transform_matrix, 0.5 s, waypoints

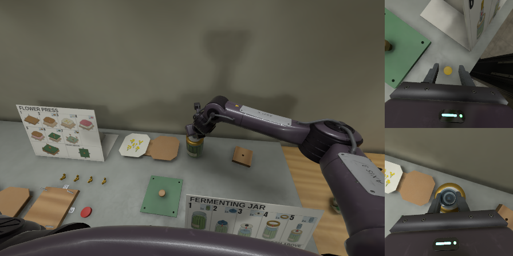R 567 40 1031, 45 20 -87, 39 -92 0, 35. L 130 126 887, 22 -38 -90, -87 -50 0, 50. Base. Head 6 50. Camera 133 10 1593, 63 6 -77, 10 -100 0
right matrix: 0.799 0.395 0.453 0.567 0.342 -0.919 0.197 0.040 0.494 -0.003 -0.869 1.031; gripper: 0.035
left matrix: 0.451 -0.865 0.218 0.130 -0.775 -0.501 -0.384 0.126 0.441 0.004 -0.897 0.887; gripper: 0.050
base: 0.000 0.000 0.000
head: 0.099 0.880

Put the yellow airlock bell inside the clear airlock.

right matrix: 0.804 0.393 0.447 0.566 0.345 -0.920 0.188 0.039 0.485 0.003 -0.874 1.033; gripper: 0.054
left matrix: 0.451 -0.865 0.219 0.130 -0.775 -0.502 -0.384 0.126 0.442 0.003 -0.897 0.886; gripper: 0.019
head: 0.100 0.877
